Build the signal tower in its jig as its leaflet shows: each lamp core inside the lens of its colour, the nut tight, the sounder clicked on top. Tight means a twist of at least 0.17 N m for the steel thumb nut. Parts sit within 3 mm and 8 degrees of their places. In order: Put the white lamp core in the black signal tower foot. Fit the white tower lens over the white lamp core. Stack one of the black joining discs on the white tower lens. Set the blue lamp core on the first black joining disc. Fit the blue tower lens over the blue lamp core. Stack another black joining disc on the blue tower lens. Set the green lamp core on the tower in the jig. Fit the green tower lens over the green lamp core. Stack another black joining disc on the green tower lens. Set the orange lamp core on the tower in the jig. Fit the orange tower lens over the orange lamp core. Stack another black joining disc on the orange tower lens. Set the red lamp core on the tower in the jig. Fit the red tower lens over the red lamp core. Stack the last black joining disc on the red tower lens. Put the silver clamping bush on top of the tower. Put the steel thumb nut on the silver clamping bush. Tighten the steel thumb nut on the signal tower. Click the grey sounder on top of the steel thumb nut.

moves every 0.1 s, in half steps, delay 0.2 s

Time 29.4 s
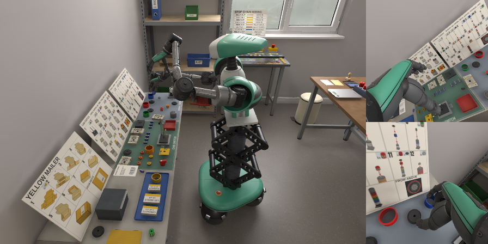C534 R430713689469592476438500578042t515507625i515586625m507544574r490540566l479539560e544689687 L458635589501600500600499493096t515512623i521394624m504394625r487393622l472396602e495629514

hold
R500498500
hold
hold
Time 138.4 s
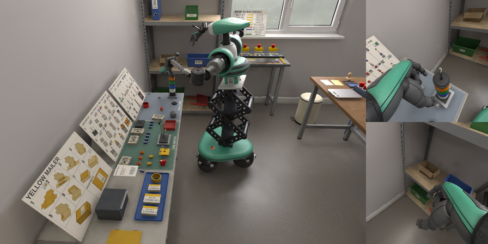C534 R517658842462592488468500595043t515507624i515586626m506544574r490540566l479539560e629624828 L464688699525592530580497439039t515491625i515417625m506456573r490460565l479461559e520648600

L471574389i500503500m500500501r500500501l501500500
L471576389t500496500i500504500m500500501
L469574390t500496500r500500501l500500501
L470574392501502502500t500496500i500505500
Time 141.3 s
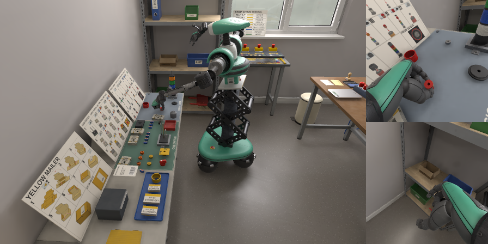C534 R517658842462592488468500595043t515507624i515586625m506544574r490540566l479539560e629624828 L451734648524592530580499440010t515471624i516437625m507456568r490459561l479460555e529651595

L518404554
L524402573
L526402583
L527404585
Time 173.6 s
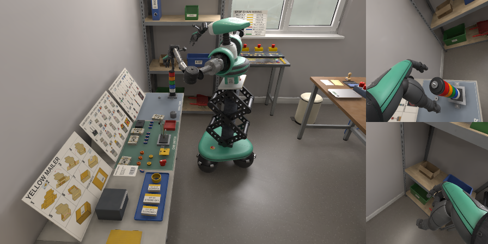C534 R517658842462592488468500595043t515507624i515586625m506544574r490540566l479539560e629624828 L468674709499600502548502413096t515509624i524398625m506396625r490460566l478461560e509649611

L476540492500502500500t500496501i500503501m500503501r500499499l500500498
L476542492500502500500t500497500i500504500m500505500r500500501l500500501
L476542492500504500500l500500501
L476542492m500504500
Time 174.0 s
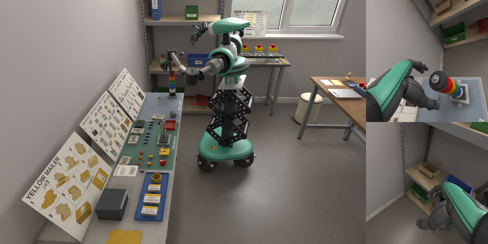C534 R517658842462592488468500595043t515507624i515586626m506544574r490540566l479539560e629624828 L463683708499600501547502412088t515503625i524401626m506400625r490460565l479461559e509652610

L476538492500502500500t500498499i500503499m500505500
L476540492t500497500i500504500m500505500
L476540492500502500500t500496500i500505500m500505500
L476542492t500495500i500506500m501505500
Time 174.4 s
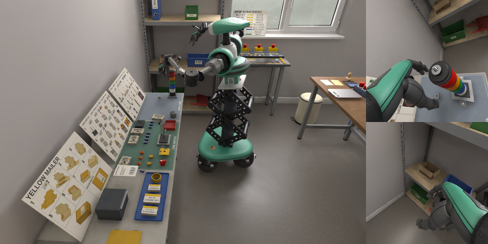C534 R517658842462592488468500595043t515507624i515586626m506544574r490540566l479539560e629624828 L458692706500600501545501411080t515500625i524406625m506406625r490460566l479461560e509654611

L476540492500502500500i500505500m501505500
L477540494500502500500t500496500i500505500m500505500e495506507
L477540494500502500500t500496500i500505500m500505500
L476540492500502500500t500496500i500505500m500505500
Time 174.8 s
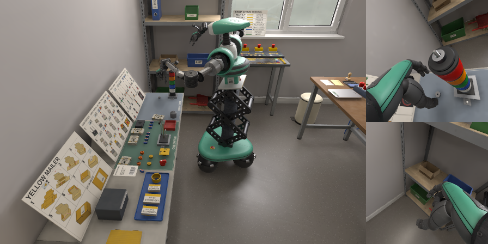C534 R517658842462592488468500595043t515507624i515586626m506544574r490540566l479539560e629624828 L453700704500600501544501410067t515495625i524413625m507412625r490460566l479461560e509657612

L476542492500502500500t500496500i500505500m500505500
L476540492498502501500t500496500i500505500m500505500
L476540492498502501500t500496500i500504500m500505500
L476540492500502500500t500496500i500505500m500505500
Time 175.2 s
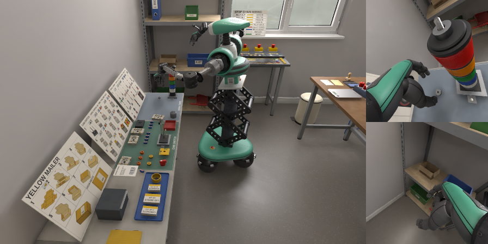C534 R517658842462592488468500595043t515507624i515586625m506544574r490540566l479539560e629624828 L449707703501600501543501410058t515491625i524418625m506418625r490460566l479461560e508659613

L476540492500502500500t500496500i500504500m500504500
L477542494500502500500t500496500i500504500m500504500
L479548493t499496500i500503500
L485552496500502500500t499495500
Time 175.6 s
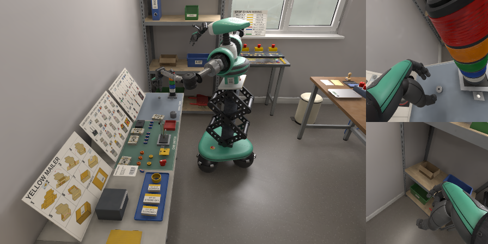C534 R517658842462592488468500595043t515507624i515586626m506544574r490540566l479539560e629624828 L443717701501600500542500409047t516486625i524425625m506425625r490460566l479461560e507662616

L492536497t500499500i500501500
Lt500495499i500503499m500503499r500500499l500500498
L499500498t500498500i501500500m500501500r500499500l500500499
Lt500496500i500501500m500502500r500500499
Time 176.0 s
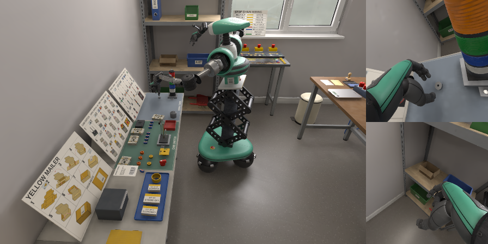C534 R517658842463592488468500595043t515507624i515586626m506544574r490540566l479539560e629624828 L440726700501600500540500409039t515481625i524427625m506427625r490460566l479461560e506665619

Lt500500501i500498500m500499500r500500501
L505510502i500499500m500499500l501500501
L514530506t500501500
L519546506
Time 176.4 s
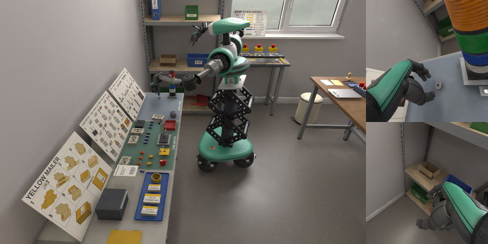C534 R517658842462592488468500595043t515507624i515586626m506544574r490540566l479539560e629624828 L440726700501600500541500409036t515478625i524428625m506429625r490460566l478461559e506665619

L513548504e501510502
L505536502e499506503
L500518500
L500504500
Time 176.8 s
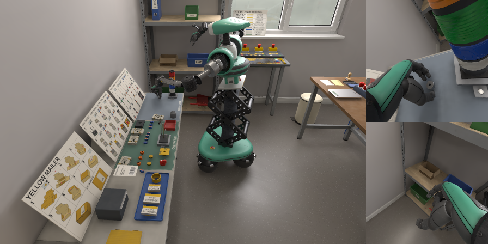C534 R517658842462592488468500595043t515507624i515586625m506544574r490540566l479539560e629624828 L443735701501600500540500409037t515479625i524427625m506428625r490460567l479461560e506667619

hold
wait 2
Lt500496500i500502500m500502500
Lt500491500i500508500m500508500
Lt500489500i500511500m500511500
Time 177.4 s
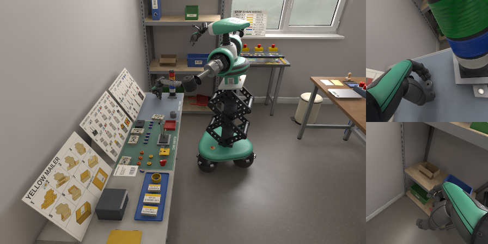C534 R517658842462592488468500595043t515507624i515586626m506544574r490540566l479539560e629624828 L443736701501600500541500409037t515479625i524427625m506428625r490460567l479461560e506668619

Lt500497499i499501500m500501500r500500499
Lt501493498i499502499m500502499r500500497l500500498
Lt501493498i499502499m500502499
Li500503500r500500497l500500497
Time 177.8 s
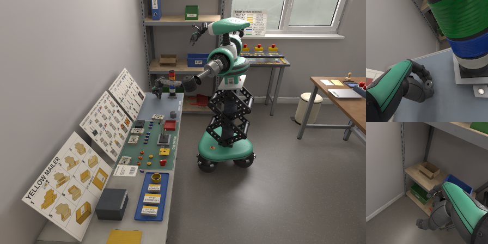C534 R517658842462592488468500595043t515507624i515586625m506544574r490540566l479539560e629624828 L443736701501600500541500409020t515471625i524436625m506436625r490460567l479461560e506668619

Lt500496499r500500497
Lr500500497l501500498
Lt500495499i500503499m500503499r500500497l501499498
Lr500500497l501499498
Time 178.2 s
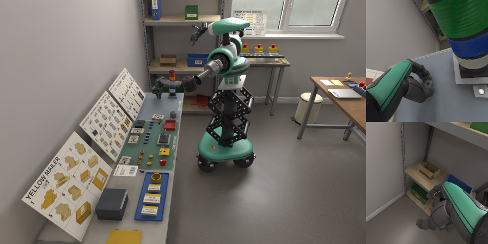C534 R517658842462592488468500595043t515507624i515586626m506544574r490540566l479539560e629624828 L443736701501600500541500409018t516468624i524435625m506435625r490460563l479461557e506668619

Ll500500498
L500492500t500494499r500499498l500500498
L500478500r500499498
L500452496501494502500m500504499l500499498
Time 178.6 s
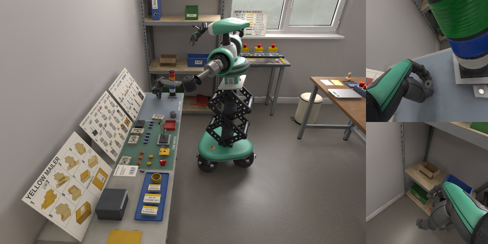C534 R517658842462592488468500595043t515507624i515586625m506544574r490540566l479539560e629624828 L443736701501600500541500409018t516468624i524436625m507435625r490460560l479460554e506668619

L504422487500484500500t500493498i499503499r500499499
L508406476500468500500r500499499l500499499
L511408465500450500500l500499499
L515418463500438500500i499504499r499499499
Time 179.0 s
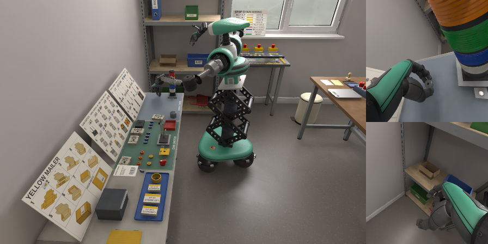C534 R517658842463592488468500595043t515507624i515586626m506544574r490540566l479539560e629624828 L443728700500600500545500411018t515468624i524436625m507436625r490459558l478459552e507665616

L518422469499434498500
L521424480499434498500
L522424491500434500500
L525424501500434500500e486480512
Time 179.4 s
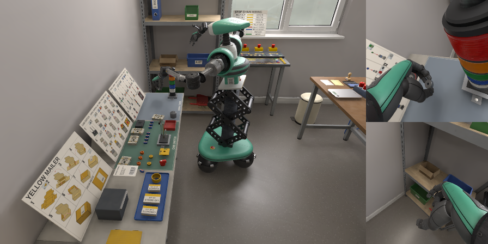C534 R517658842462592488468500595043t515507624i515586625m506544574r490540566l479539560e629624828 L446710694500600500575500434018t515468624i523436625m507436625r490458557l478458551e512657608

L525424510499434498500
L527426522499434498500
L531428534499434498500
L532426542499434498500
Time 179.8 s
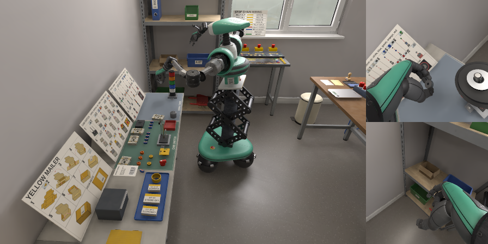C534 R517658842462592488468500595043t515507624i515586626m506544574r490540566l479539560e629624828 L450695693500600501596500474018t515468624i523436625m507436625r490458557l478458551e511654609

L534426545499436498500
L536430545499440498500e443462596
L540438545498446496500e457422580
L543446541496454497500e475382566
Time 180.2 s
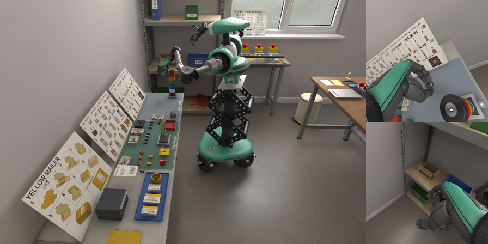C534 R517658842463592488468500595043t515507624i515586625m506544574r490540566l479539560e629624828 L456680700500600501598500519018t515468624i523436625m507436625r490458557l478458551e500653623

L556462535497468499500e492388547
L564478526499482498500e503414532
L550494515e504456516
hold
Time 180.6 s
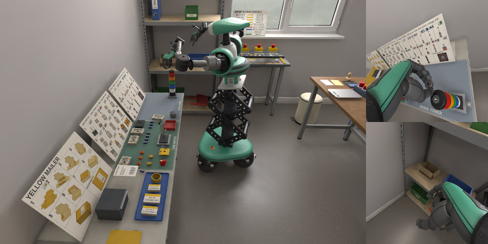C534 R517658842463592488469500595043t515507624i515586626m506544574r490540566l479539560e629624828 L465670708500600500587500549018t515468624i523436625m507436625r490458557l478458551e494634636

hold
hold
L501498502
L504502503498500501500
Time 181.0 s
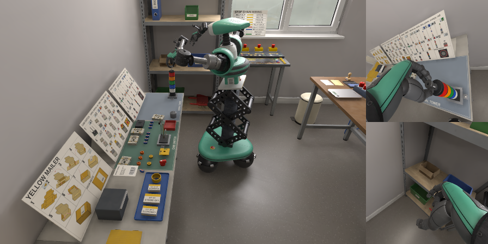C534 R517658842462592488468500595043t515507624i515586626m506544574r490540566l479539560e629624828 L471669710501600500586499552018t515468624i523436625m507436625r490458557l478458551e495629638

L504510503497500504500i500503500m499504498r500499499
L504520503496500504500e499492507
L503522501e502488504
L500516500498514501500e510480488
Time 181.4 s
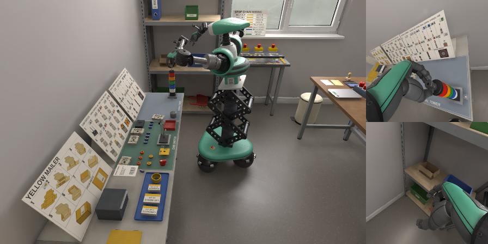C534 R517658842462592488468500595043t515507624i515586626m506544574r490540566l479539560e629624828 L472670711500600499586500552018t515468624i523436625m506436625r490458556l478458551e495629639

L502508499500540500500e520478463
L501502497501570497500e528494432
L501500497501598497500
L500502496502616499500
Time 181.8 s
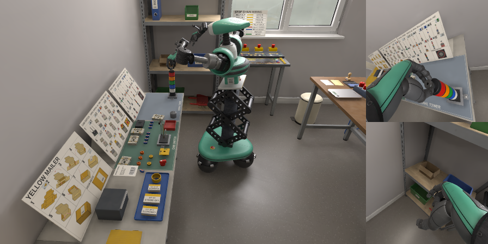C534 R517659842463592487468500595043t515507624i515586625m506544574r490540566l479539560e629624828 L472673711499600498591502542017t516468624i524436625m506436625r490457556l478458551e496625636

L500502496501624502500
L500502496501622502500
L501500497502616499500
L499500498502610499500
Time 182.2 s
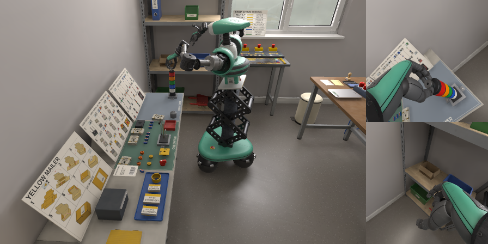C534 R517658842462592488468500595043t515507624i515586625m506544574r490540566l479539560e629624828 L472673710499600499598501480017t516468624i524436625m506436624r490457556l478458551e505631617

L496502497502608499500
L496502497502608499500
L497500499502610499500e475508526
L497502499502614499500
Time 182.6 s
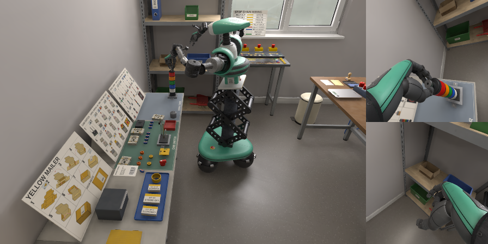C534 R517658842462592488468500595043t515507624i515586626m506544574r490540566l479539560e629624828 L472673710499600501546501411017t516468624i524436625m506436624r490457556l478458551e511638609

L496500502501620497500
L496502502501622497500e439502584
L499502503501624497500
L499500503500624500500e448494605
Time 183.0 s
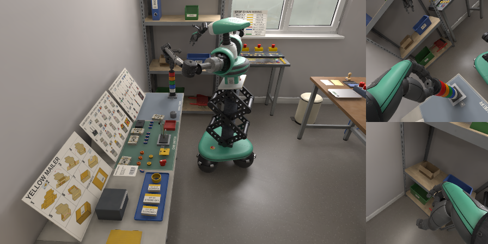C534 R517658842462592488468500595043t515507624i515586625m506544574r490540566l479539560e629624828 L471673710500600502471502404017t516467624i524436625m506436624r490457556l478458551e504639617

L499500503499612498500t498493498i499504499m501503500e459488601
L499500503497592499500
L500500500497558499500
L502502499498526501500
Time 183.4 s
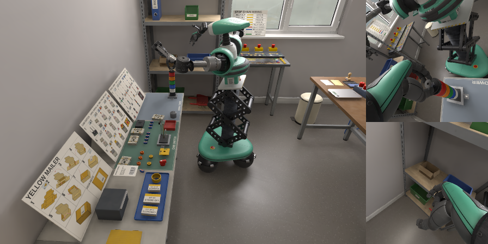C534 R517658842462592488469500595043t515507624i515586625m506544574r490540566l479539560e629624828 L471673710502600503410503456017t516468624i524436625m506436625r490457556l478458551e494638636

hold
L502500499498502501500
hold
hold
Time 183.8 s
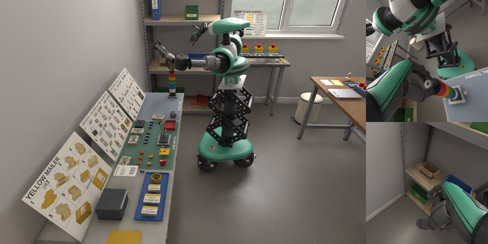C534 R517658842463592488468500595043t515507624i515586625m506544574r490540566l479539560e629624828 L471673710503600502402503481017t515468624i523436625m506436625r490457556l478458551e492638643

L501502502497470504500t500495499i500502499m500502499
L503504501497440504500t500499500i500501500m500501500e516498447
L504504498497408504500t500501500i500499500m500499500
L503502496498388501500t501501500i500498500m500498500
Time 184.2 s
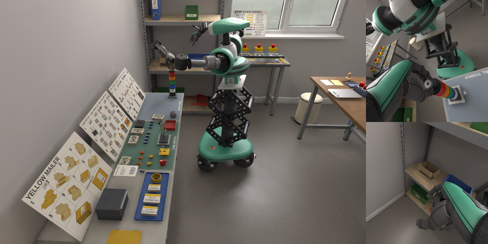C534 R517658842462592488468500595043t515507624i515586626m506544574r490540566l479539560e629624828 L471673711502600501403502476017t515468624i523436625m506436625r490457556l478458551e492638642

L501500497500378500500t501501500i500497500m500498500e551500398
L502498499503376501500t501502500i500497500m500497500
L502498499503378501500t500503500i500496500m500497500
L503500501503380501500i500498500
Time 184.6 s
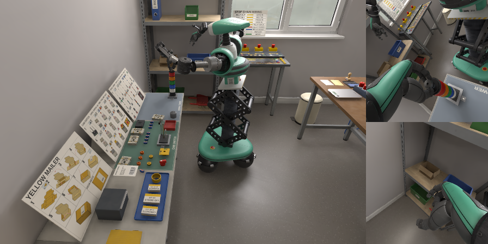C534 R517658842463592488468500595043t515507624i515586626m506544574r490540566l479539560e629624828 L471674710501600499442499418021t514470624i524434625m506434625r490457556l478458551e499638625

L503498501503386501500t500502500r500501502l500501502e543488452
L501498502501390502500t500502500r500503504l501502503
L500498500501390502500r500502506l501502506
L501500502501388502500t500502500r500501503l500501503
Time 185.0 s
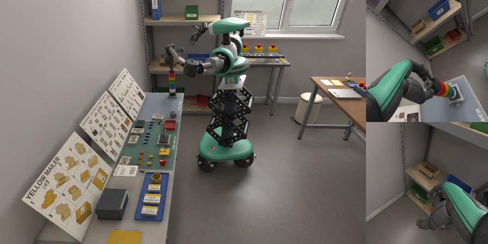C534 R517658842462592488468500595043t515507624i515586625m506544574r490540566l479539560e629624828 L471674710501600499520499402027t515473624i524431625m506431625r490457556l478458551e509637611

L501498502501386502500r500500502l500500502e478472531
L499498503501382502500r500500502l500500502
L498498501498378501500e451452581
L498498501498376501500r500500502
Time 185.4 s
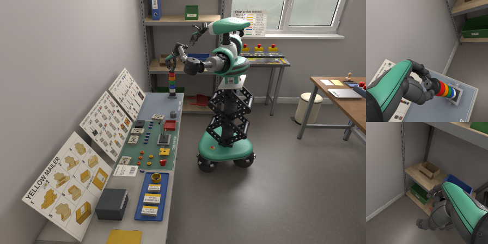C534 R517658842462592488468500595043t515507624i515586625m506544574r490540566l479539560e629624828 L472674710502600500582499443029t514475624i524431625m506431625r490459561l478460556e509633612

L498496501496384502500t501495500i500505500m500505500r500500503l501500502
L501498502496402502500e468458597
L501498502496430500500i500505500m500505500e484460571
L500498500498464501500t501500500i500501500m500501500
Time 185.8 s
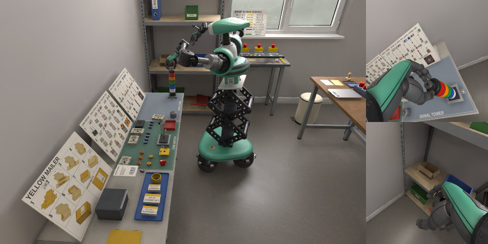C534 R517658842462592488469500595043t515507624i515586625m506544574r490540566l479539560e629624828 L471674710501600501598498522028t515474624i524432625m506432625r490460564l478461558e499625629

Lt500494498i500503499m500504498r500500499l500500499
L501500497t501488496i499506498m499507497r500500497l500500497
Lt501484495i499508497m499508496
Lt501486496r500500497
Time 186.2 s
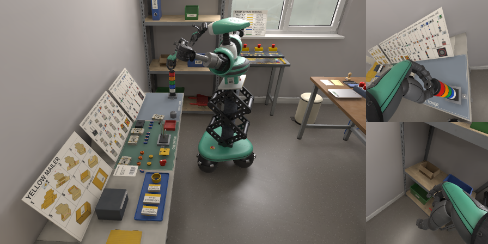C534 R517658842463592488468500595043t515507624i515586626m506544574r490540566l479539560e629624828 L471674711501600501586499552020t516471624i524436625m507435625r490460566l479461559e498620638

Ri500501500m500500501 Li499506498m500508497r500500497l501499498
Rt500495501i502507501m499501514r500500504l500500502 Li499505499l501499498
Rt500488500i504514500m498512534r499503528l502496514 Lr500500497l501499498
Rt500483499i505516499m498542547r497531552l499512540 Ll500500498
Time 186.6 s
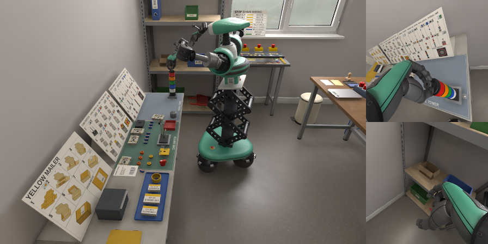C534 R517658842462592488468500595043t515507624i515586626m506544575r490540566l479539560e629624828 L472674711501600500586499551016t516468623i524439624m506436625r490460561l479460556e497620638

Rt500486498i504512498m499554536r494562549l494544546 Lr500499497l500500498
Rm500547517r499562526l490566527
Rt500497499m500527502r500533505l493551504 Lr500499498l500499498
Rm500512500r502514498l499524494
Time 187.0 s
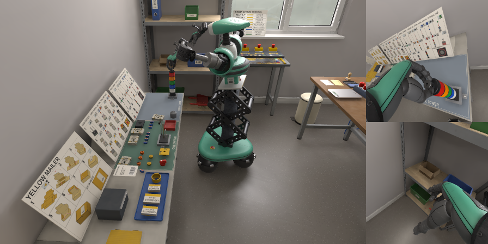C534 R517658842462592488468500595091t515490624i520605625m504588625r486582623l476563608e629624828 L471674710501600500586499551016t516468623i524438625m506436625r490459558l479460553e498620638

Rm500505499l501508496
Lt500487496r500499499l500499499
R495502487499494503500t500501500m500500499r500501499 L500498500500512500500
R483506462496484511500 L500498500500538500500e512500467
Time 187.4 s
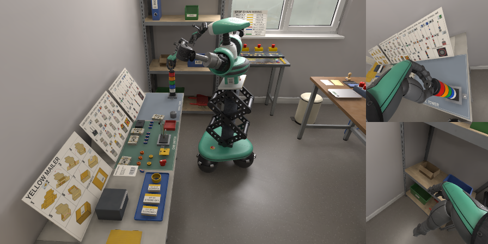C534 R517658842462592488468500595096t515488623i521605624m504606625r487606622l472602604e629624828 L472674710501600500586499551016t516468623i524438625m506436625r490459557l478459552e498620638

R470510432491472518500t500502501i500498501m500498501r500498500l500499501 L501498497500570500500
R458512404488460524500m500498501 L503498496500600500500
R450516388485454528500t500503501i500497501m500497500r500497500 L501500497500616500500
R445520382480450528500 L499500498500622500500e550548403
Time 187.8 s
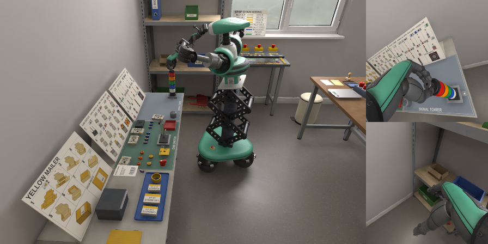C534 R513660833457588479456500590096t515489623i521604625m504605625r487605621l472603603e629625829 L472674711501600500598499521016t516468623i524438625m506436625r490458556l478458551e500621632

R445520387478450527500t500503500i500497500m500497499r500497500l500498501 L499498498500622500500
R446522393476452523500t500505501i500498500m500500501 L499498498502616499500
R446518397475456522500t500503500m500497500r500497500 L499498498502610499500
R447522399476456519500t500503501i501500500m500498500l500499501 L497500499502608499500e511516486
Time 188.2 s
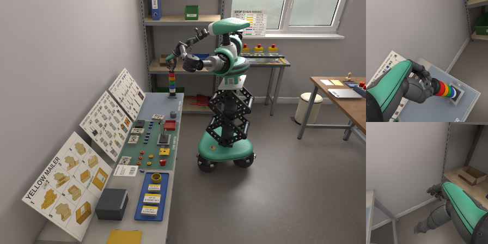C534 R503663811454577456431500573094t515492624i521601626m504602625r488602621l472601604e626634832 L472674710501600499587498450016t516468623i524438625m506436625r490458556l478458551e508630614

R448526401475456517500t499500500m500500499r500499500l500502499 L497500499502608499500
R447530399471456514500i500498500m499500500r500498500l500498501 L497498499504612498500
R444536394468454512500t500505501i500497501m500498501r500496500l500497502 L497500499502616499500
R440540389467452510500t500502500i500498500m500496501l500497501 L498500501502620499500
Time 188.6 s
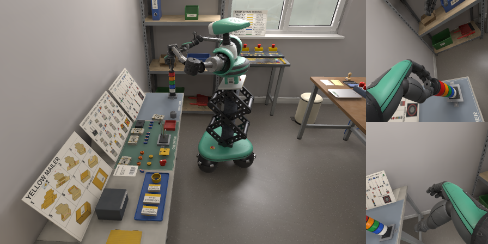C534 R493666790462562431412500548089t515496625i521600625m504600625r488600621l472600605e613655836 L471673710500600499529499404016t516468623i524438625m506436625r490458556l478458551e510634610

R439546388466452508500m500499500r500496500l500497501 L499500503501622497500e444504580
R439550388467450505500t500496499i500502499r500499500l500501499 L501498502501624497500
R439550388466450504500t500502499i500497499m500496499r500497500l500498501 L501498502499624498500e448494605
R440550385466450499500i500496500m500495500l500498501 L501500502499612498500
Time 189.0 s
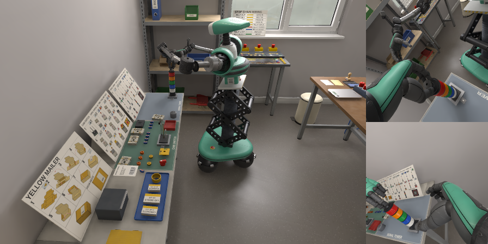C534 R481674765488539409401500513085t515498625i521597626m504598626r488595621l472596606e592679828 L471674710500600500442500418016t516468623i524438625m506436625r490458556l478458551e501636621

R439552383466452495500t500504500i500495500m500495500r500497500l500496502 L501498502499592498500t499488497m500507498r500499499
R443550383468454494500t500501500i500498500m500499500r500497500 L501498502499540498500t499495499i500502499m500503499
R449546382471456492500t500506501i500496500m500498500r500498500 L501498502497482499500t500501500i500499500m500500499r500501500e505496488
R470534392479466493500t500502500i500499500m500499500 L501500497497430499500m500499500r500501501
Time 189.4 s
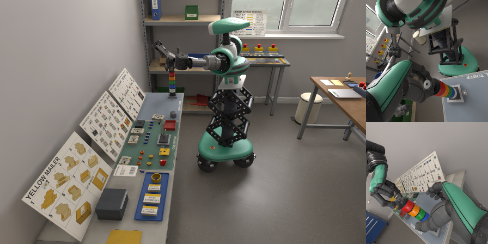C534 R471682745518519403402501482079t515500624i521594625m504594625r488593621l472594607e568693808 L471674710500600501405500470016t516468623i524438625m506436625r490458556l478458551e493636639

R494520409488480495500t500508500i500496500m500497500 L503500496500398500500t501502500i500498500m500499500
R509510442494494496500t500500499i500499500 L504498498500382500500t501502500i500498500m500498500e546502401
R509504473499500498500t500504500i500496500m500498500 L504496500500376500500t500503500i500497500m500497500
Rt500497500i500501500 L503498501502376499500e559494412
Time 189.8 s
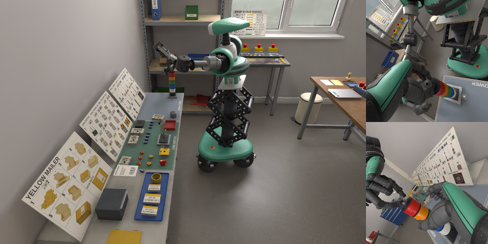C534 R465689722542502409409500458070t515506625i521590625m504591625r488591621l472593608e550692788 L471674710500600500428500431021t516471624i524436625m506435625r490458557l478458551e496636631

L503500501503380501500t500501500
R499500503500500500500 L503498501503384501500t500501500i500498500m500499500r500501502l500502503
L503498501503388501500t499502500r500501506l500501503
L501498502501390502500i500498500l501502505e521484480
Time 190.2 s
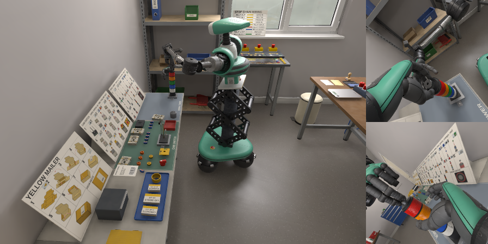C534 R466689721542502409409500458071t515504625i521590625m504590625r488591621l472592608e551693786 L471674710500600499503499400026t516473624i524433625m506432625r490458557l478458551e507635614

L501498502501392502500l500501502
L502498504500392500500r500500502l500500502
R500498500 L501500502500386500500r500500502l501501503
L501500502498380501500e457448571
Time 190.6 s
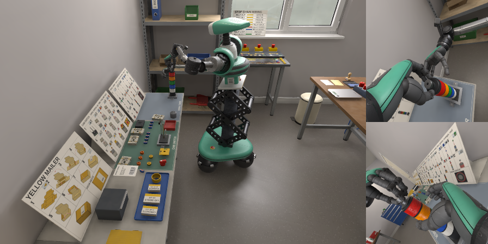C534 R466689721542502409409500458071t515504625i521590625m504590625r488591621l472592608e550693786 L471674710501600500570500429029t515475624i524431625m506431625r490459562l478460555e511633610

L499498503498376501500r500500502l501501503
L499496503496378502500i500501500m500502500r500501502l500500502
L501498502496394502500t500497500i500504500m500505500e461462600
L500500500496414502500e476464586
